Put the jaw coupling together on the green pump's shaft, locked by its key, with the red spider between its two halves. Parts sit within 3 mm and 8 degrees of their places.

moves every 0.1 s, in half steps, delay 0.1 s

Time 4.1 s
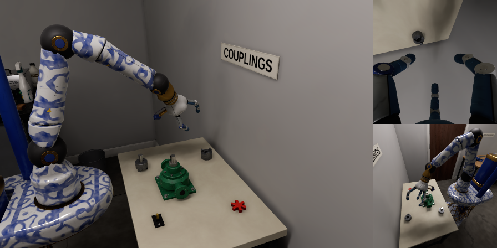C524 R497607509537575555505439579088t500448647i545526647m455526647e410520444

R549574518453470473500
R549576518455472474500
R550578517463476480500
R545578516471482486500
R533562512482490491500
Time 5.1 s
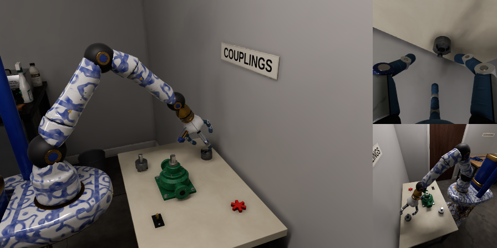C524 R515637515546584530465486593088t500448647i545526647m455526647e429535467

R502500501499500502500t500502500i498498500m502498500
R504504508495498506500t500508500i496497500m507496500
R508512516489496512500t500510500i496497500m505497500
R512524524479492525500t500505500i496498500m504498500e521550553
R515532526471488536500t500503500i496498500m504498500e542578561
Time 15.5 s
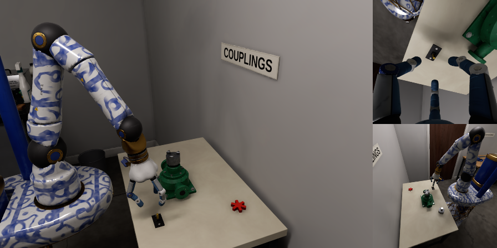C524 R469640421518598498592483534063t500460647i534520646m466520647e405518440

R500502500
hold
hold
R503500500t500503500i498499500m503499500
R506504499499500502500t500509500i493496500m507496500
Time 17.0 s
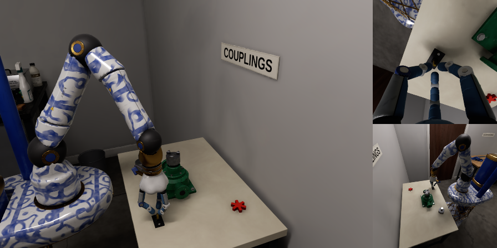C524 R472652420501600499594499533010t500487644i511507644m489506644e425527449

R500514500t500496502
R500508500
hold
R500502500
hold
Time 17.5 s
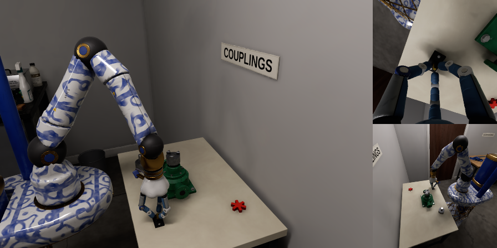C524 R472655420500600500594500533017t500483647i514508646m486508646e429529449

hold
R498502499t500503500i498499500m502499500
R498504499t500505500i496498500m504497500
Rt500505500
Rt500505500i496498500m504497500
Rt500505500i496498500m504498500
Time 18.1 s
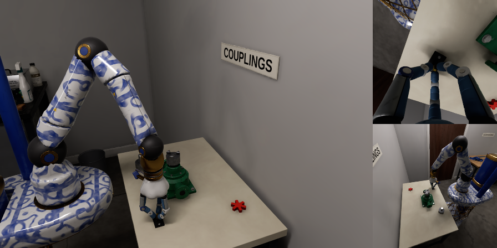C524 R472655420500600500594500533009t500488647i511506646m489506647e430529449

R500500500t500505500i496498500m504498500
Rt500501499i499500499m501499499
Rt500503498i495497497m505497497
R500498500t500505497i493496495m508496495
R500494500i493496496
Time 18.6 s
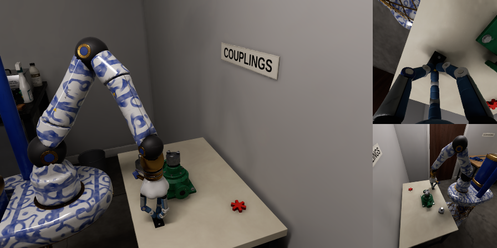C524 R471655420500600500594500533004t500491647i509505646m491505647e430529449

R500488500e491498506
R500484500e488496506
R500476503e482490504
R502468504e474486501
R502456511e462482502
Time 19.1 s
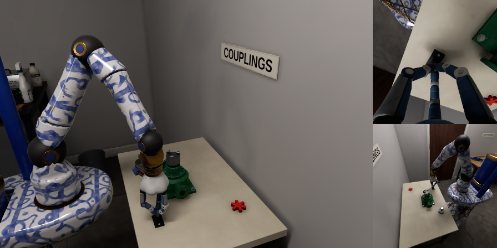C524 R472651421500600500594500533003t500491646i509505646m491505646e427528450

R503442522e452478502
R507430538e443474500
R509424552e438476497
R514426562500500500500e442480495
R514430569
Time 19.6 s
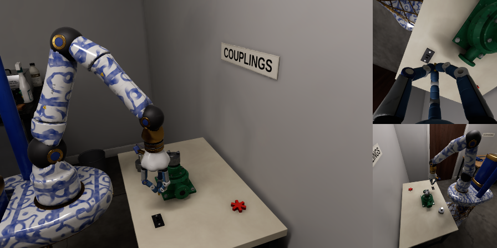C524 R473636428500600500594500534003t500491646i509505646m491505646e413522450

R516436576
R517442582
R517452589500500500500
R517462592
R518476590
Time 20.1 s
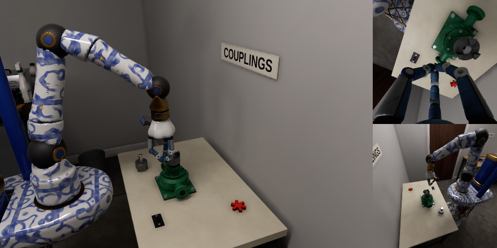C524 R477618452501600499594500534003t500491646i509505646m491505646e404519449

R517492582
R512502561e508514540
R507506538
R503504517
hold
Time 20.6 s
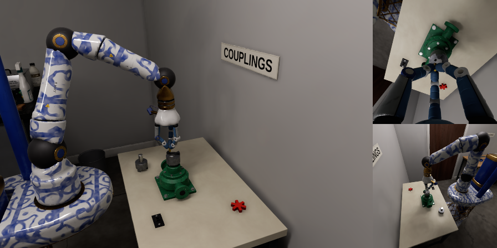C524 R480617468500600499594500534003t500491646i509505646m491505646e405522459

hold
R501504498
R501510496
R501516496503500500500
R500518497
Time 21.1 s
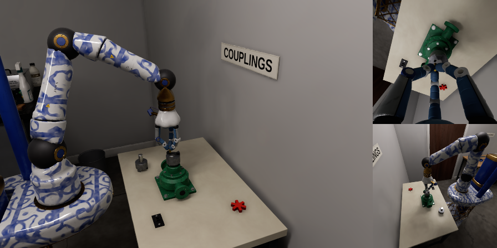C524 R480618468500600500594500534003t500491646i509505646m491505646e406523459

R501514498
R501510498
R500510500
R500510500
R500506500
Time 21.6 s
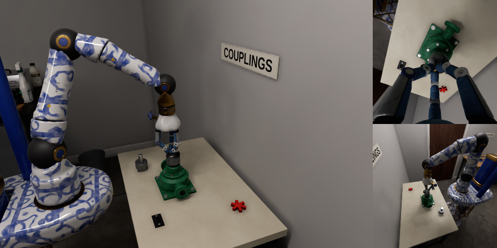C524 R481622468501600501594499534003t500491646i509505646m491505646e407523460

R500504500
hold
hold
hold
Rt500502499i497499499m503499499
Rt500499500i499500500m500499500
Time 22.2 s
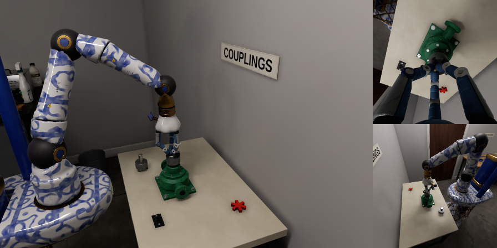C524 R481623468501600501594499534003t500491646i509505646m492505646e408524461

Ri501500500m499500500
Rt500499500i501501500m498501500
Rt500499500i501501500
hold
Ri501501499m498501500
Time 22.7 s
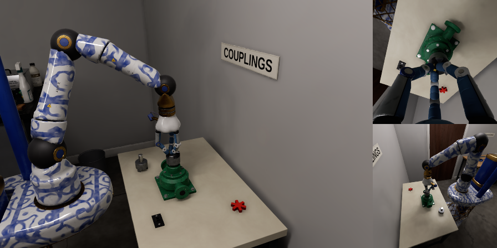C524 R481623468501600501594499534006t500489647i511506646m490505646e408524461

Rm498502500
hold
Ri499500501
hold
Ri499499500m499501501
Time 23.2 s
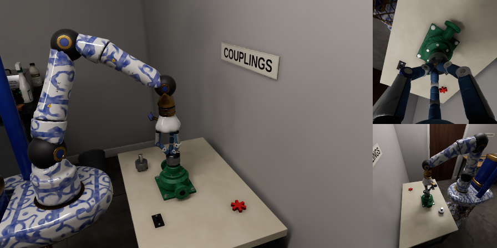C524 R481623468501600501594499534008t500489647i511506646m489506645e408524461

hold
Rm498501502
R501496498
R501490498
R515482489501500498500m499501501
R534476478501502496500t500498500m501500500
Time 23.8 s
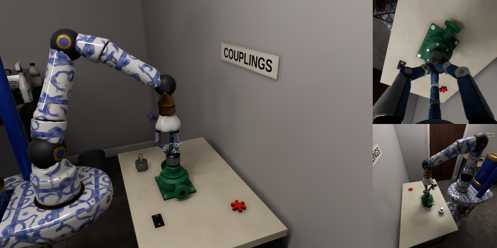C524 R481622468501600501594499534008t500489647i510505646m488507647e407523460

R558482465500504490500i501501501
R573494454500508483500
R582506449501510476500
R583516447501510471500
R581526448501508471500
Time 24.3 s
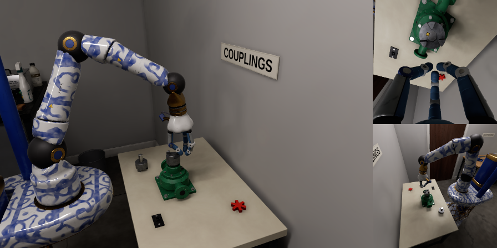C524 R497619458512599501595488529010t500487647i511506647m489507647e414525460

R581532448503508472500e545520503
R579540449503510472500e548522498
R576546451501510471500e551522488
R572554453504510471500e552522476
R568560458504508471500
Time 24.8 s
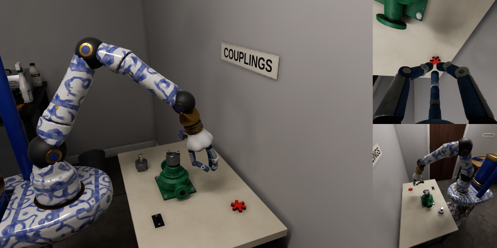C524 R519628445536593501591465520010t500487647i511506647m489507647e427531459

R561566461503508475500
R549568467503506480500
R535558476503504485500
R521538485
R509518494
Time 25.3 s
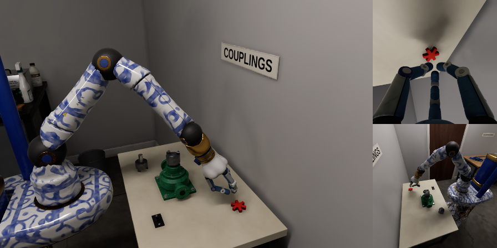C524 R534645435553585501584448513010t500487647i511506647m489507647e441538448

R503508500
hold
hold
R507502500501500506500i501501500m499500500
R516506502501500513500t500494500i506503500m494503500
